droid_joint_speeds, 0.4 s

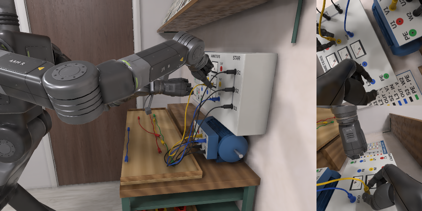R joints 77 30 -61 70 96 -46 -72, 671 -85 298, 66 19 -72, 1 97 26, 1, tips 16 35 124, 16 57 125, 7 45 63, -10 43 56, -22 41 51. L joints 44 7 -48 89 -33 -65 -17, 643 86 232, 70 68 -21, -71 70 -10, 10, tips 15 -29 124, 15 -65 126, 6 -43 74, -10 -40 66, -21 -39 60. Torso joints 368. Base. Camera 415 -754 418, 11 96 -28, 99 -11 -1

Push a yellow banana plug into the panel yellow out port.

[0.01, -0.03, 0.01, -0.06, 0.02, -0.02, -0.05, 1.00, 0.000, 0.000, 0.000, 0.000, 0.000, 0.000, 0.000, 0.000, 0.000, 0.000, 0.000, 0.000, 0.000, 0.000, 0.000, 0.02, -0.05, -0.01, -0.11, -0.11, 0.01, 0.07, 0.89, 0.000, 0.000, 0.000, 0.000, 0.000, 0.000, 0.000, 0.000, 0.000, 0.000, 0.000, 0.000, 0.000, 0.000, 0.000, 0.000, 0.000, 0.000, 0.000]
